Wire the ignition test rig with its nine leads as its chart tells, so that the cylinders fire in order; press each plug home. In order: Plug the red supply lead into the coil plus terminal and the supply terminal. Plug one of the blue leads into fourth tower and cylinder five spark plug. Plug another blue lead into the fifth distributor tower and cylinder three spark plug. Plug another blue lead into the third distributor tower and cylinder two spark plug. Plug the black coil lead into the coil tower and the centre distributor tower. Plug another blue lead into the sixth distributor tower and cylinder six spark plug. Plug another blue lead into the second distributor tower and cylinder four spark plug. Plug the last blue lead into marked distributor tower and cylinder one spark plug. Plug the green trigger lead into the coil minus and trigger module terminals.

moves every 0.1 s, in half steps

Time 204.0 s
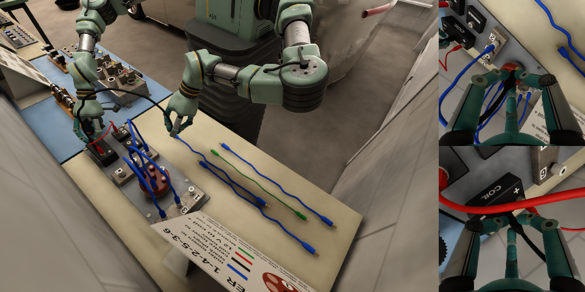C554 R387648367497582443487443419018t500486644i517509646m485509646e393575467 L465630362459589478578546542011t500514646i511493646m488492647e547563338

R503444529t500495503i501501501m498502501 L496496482499488502500t498487493
R505434539t500496502 L492492471499480502500t498487493
R505424546t500497501m499501501e479448541 L490490463499474502500t498487493
R509414548 L489490460499472502500t498487493
R511404544m499500500 L489490460498472504500t498487493
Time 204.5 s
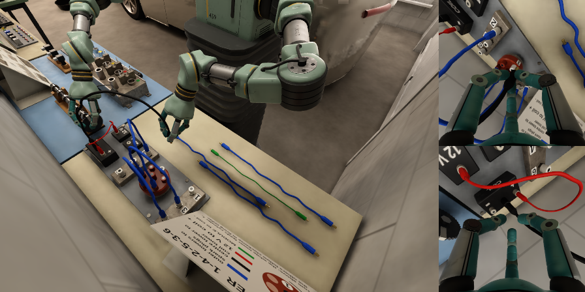C554 R387633375496582442487442419024t500480646i518510646m483510647e388565476 L463629355462588472570547554011t500514646i511493646m488492647e546562339

R518404543t500499500 L489492460500474504500t498487493
R529412544 L487494460500474504500t498487494m527516481
R544428555 L486496459501478503500t498487494
R560448567 L483498459499480502500t498487493
R571466580 L482502461499482502500t498487493m527516480
